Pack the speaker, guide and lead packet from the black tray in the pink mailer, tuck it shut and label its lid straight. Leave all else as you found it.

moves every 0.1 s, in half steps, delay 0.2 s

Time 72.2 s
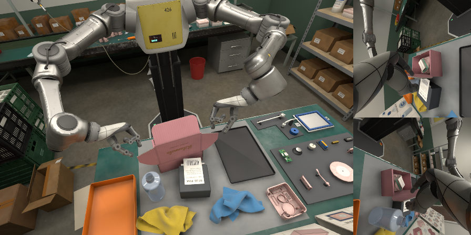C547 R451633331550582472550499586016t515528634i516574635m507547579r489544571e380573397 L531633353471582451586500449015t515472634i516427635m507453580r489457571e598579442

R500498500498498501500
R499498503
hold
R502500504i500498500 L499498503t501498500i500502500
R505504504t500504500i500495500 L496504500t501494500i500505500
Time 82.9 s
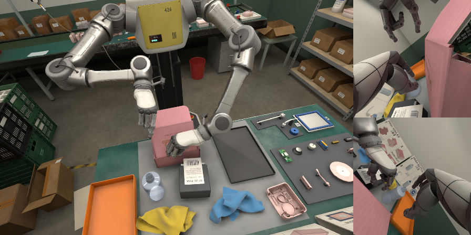C547 R463625348479590461536470411046t512508634i516594635m506547580r489543571e376590401 L484656339453586483582550528008t516466634i516432636m507453580r489457571e563582420

hold
hold
L501516506
R504498503 L500534509
R511496503503506496500 L500540509
R522496502507510492500e526500489 L499536507
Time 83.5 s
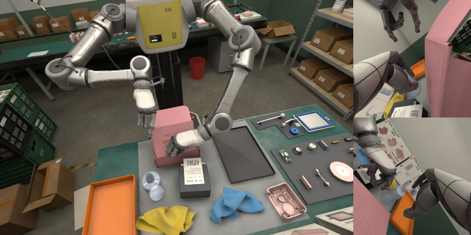C547 R463624348479590461536470411046t512508634i516594635m506547580r489543571e376591401 L484658340453587483582550528008t516466634i516432636m507453580r489457571e562585420

R535494502512516489500 L499524514
R547494502515522485500 L497510520
R551494502517526484500 L499502523
R550498505518524483500 L498500526
R549504508518524483500 L495500530t500501501
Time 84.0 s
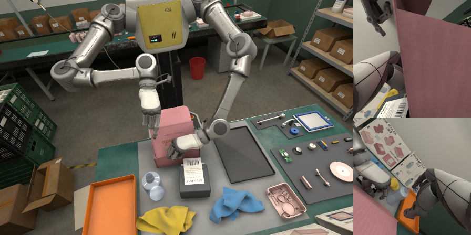C547 R471624348484595473520477405046t512508634i516594635m506547580r489543571e388593397 L484665342453587483582550528007t516466634i516432636m507453580r489457571e563589422

R548510506517526484500 L493498529t500502501
R548514504517524484500e558516494 L492498527
R543514504515522485500 L495500525
R531510506510516488500 L498500517
R521506505507510492500
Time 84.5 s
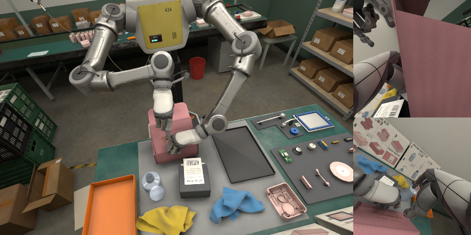C547 R485627350495600492495492400046t512508634i516594635m506547580r489543571e404597396 L483665348453587483582550528007t516466634i516432636m507453580r489457571e569589424

R508502502 Lt500502501
hold
hold
hold
R494504528494498501500t500497500i500503500 L506500503499494503500t500501500
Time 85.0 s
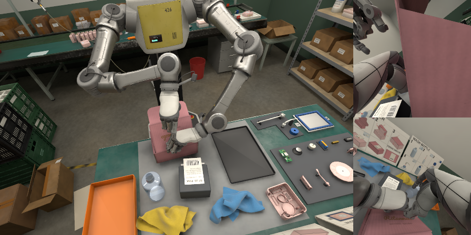C547 R489629350499600497488497401046t512508634i516594635m506547580r489543571e407599396 L482665349453587483582550528008t516467635i516432636m507453580r489457571e569589424

R490512553488494499500t499494500i500507500 L516500500499486503500
R488526570482492500500t499491500i500509500 L530502500497476504500t500502499
R487542577479494502500t498490500i500510500e475538520 L538500498497470506500
R487556573479498502500t498490499i500510499e480542522 L546500496495468507500t500500499
R487564566483500502500t498490498i500508499e486546525 L545500494495468507500t500499500
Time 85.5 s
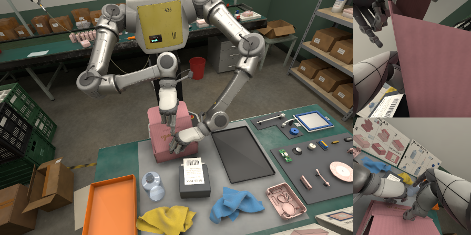C547 R486634363499599485493485401060t510499634i516604636m506547580r489543571e401606399 L488666349454585475575553539009t516468634i516432636m507453580r489457571e578596431

R486570559489500501500t499491498e487548527 L535502497497470506500
R485570558494500501500t499492498e488546529 L521502498496474505500
R485568553e490542528 L500502500496482502500
R486562546e491536525 L480502501
R489558535t500500499e492532523 L471502504498498501500
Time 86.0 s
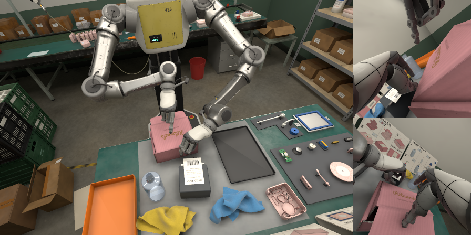C547 R483651378498597475493475403077t508486632i516612634m506547580r489543571e398618406 L495666347457582462562557554008t516467634i516432636m507453580r489457571e583618447

R494554526498500501500t500502500e494528519 L472502503
R498544513491500500500e499520514
R501534502487500500500t500504501 L493500504
R504522491487500500500t501506502m500500501
R505514484491500500500t501507502
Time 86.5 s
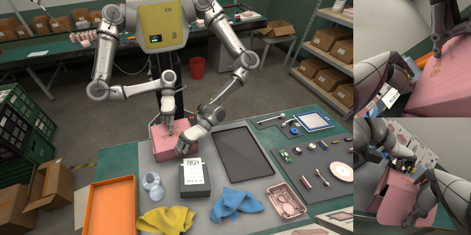C547 R482664383498595470493470405077t508487631i516613634m506547579r489543571e397624411 L491667347457582462561557555008t516466634i516432636m507453580r489457571e579622448

R505506479498500501500
R504498478504500500500t501507502m501501501
R502494478508500498500t501505501
R503490480511500499500
R501484481511500499500i501499501 Lt500501501
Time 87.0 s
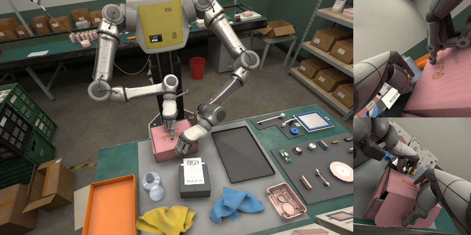C547 R483666378498595470494470405075t509489632i516613634m507547581r489543571e398624411 L491667347457582462561557554008t516466634i516432636m507453580r489457571e579621447

R502476483508500498500e500478484
R503466485
R503458485i500501500
R503452485494500501500i499502499
R503450485489500501500
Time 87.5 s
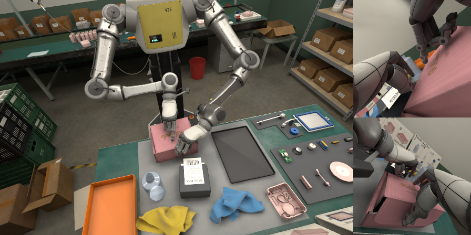C547 R484659374498597476494476403073t509490632i517610635m507548581r489543571e398619407 L491667347457582462561557554008t516467635i516432636m507453580r489457571e579621447

R503452485488500499500e509474484
R503454485488500499500 Lt500500499
R504462486489500501500
R502470487489502501500
R501484493
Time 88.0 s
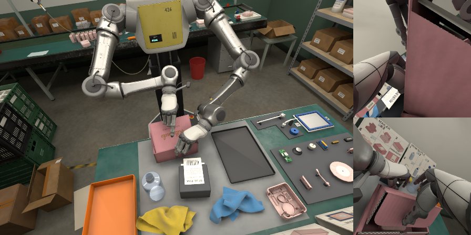C547 R485648370498595467494467406072t509491633i516612634m507548581r489543571e400614404 L491667347457582462561557554007t516466634i516432636m507453580r489457571e579622447

hold
R500496500
Lt500502501
hold
R498498501t501506502i500493501
R497502504t500505501i500490501 Lt500502500
R498506508i500489501
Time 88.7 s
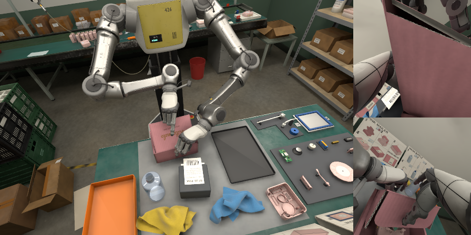C547 R485646369497594465493465407072t509491633i516612634m507548581r489543571e400613403 L491667347457582462561557554008t516467634i516432636m507453580r489457571e579621447

R498510510t500503501i500490500
R497512511i500490500
R497514511t500507501i500498500m499499499
R499516512t500512502i500498501m499499498r500500498
R498516510t501513501i500496500m500500497r500501498
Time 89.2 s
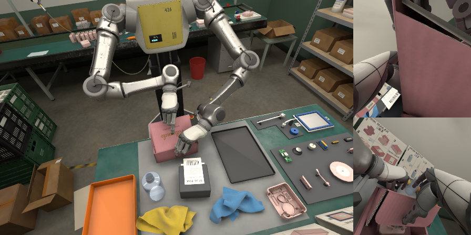C547 R485648371497594465493465407062t509492633i516594635m507548581r489543571e400615405 L491667347457582462561557554008t516467634i516432636m507453580r489457571e579622447

R498516510t501510501m500500497r500501498
R498518510t500508500i500496500r500500498e499504503
R498520510500500500500t500508500i500495500
R498518510502500499500t500508500m500500499r500500499
R498518510t500509500i500495500
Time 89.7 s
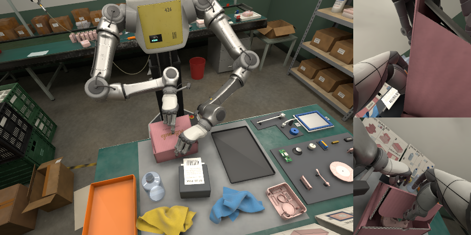C547 R485653373497594465493465407049t511503634i516589636m507547577r489544568e400617406 L491667347457582462561557554008t516467634i516432636m507453580r489457571e579622447

R498518510503500501500t501509500i501496500
R498516508504500500500t501509500i501496500
R499514507506500499500t501504500i500507500m500499504r500499504
R499514507506500499500t500504500i499508500m500499505
Ri499508500m500500504r500500504
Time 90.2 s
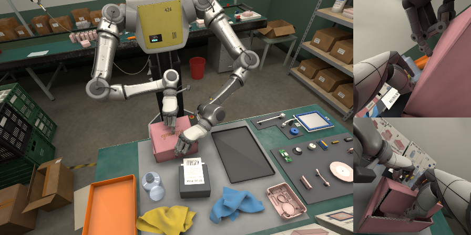C547 R484657375497595468493468406041t512509634i517584636m507547576r489544567e399620408 L491667347457582462561557554008t516467634i516432636m507453580r489457571e579622447

Rt500501500i500498500
Rt500508500i501488500m500501499r500500499 Lt500501501
Rt501518499i502478498m500500497r500500497
R498500501502500499500t501515499i501484498m500500498r500500498 Lt500503501i500498500
R494498501508500498500t500501500i500498500m500500501r500500501 Lt499507500i500495500
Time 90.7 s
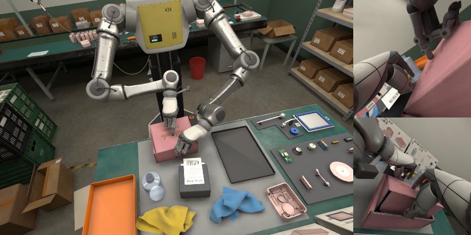C547 R484659376498595470493470405043t512508634i516589636m507547579r489543571e399620408 L491667347457582462561557554008t516467635i516432636m507453580r489457571e579622448

R492496502513500500500t499492500i500505500r500500502 Lt499510499i500493500
Rt499492500m500500502r500500502 Lt498511499
R496496502i499504500 Lt498510500
R498492505499500498500t500499500 Lt498510500
R498486513496500500500t500498500i500504500e498494496 L505500504
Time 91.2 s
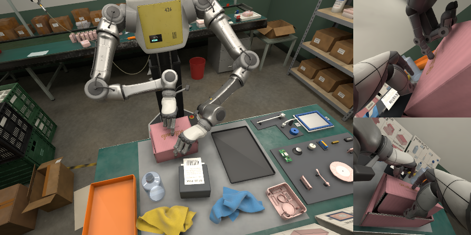C547 R483658376498597476493476403048t511505634i517591636m507547580r489543571e398620408 L490666347457582462561557554016t515472634i517425636m507453580r489457571e579621447

R493482529494500501500t499494500i500510500e499496498 L514486506t499509500
R490480546491500500500t498490500i500512500e499504503 L527472504497498504500
R486488555t498490499i500509500 L539466502495494507500t500500501
R486500555t499493499i500510499 L546474501491492514500t501495501
R490514541503500501500 L546490498486488521500t501493500
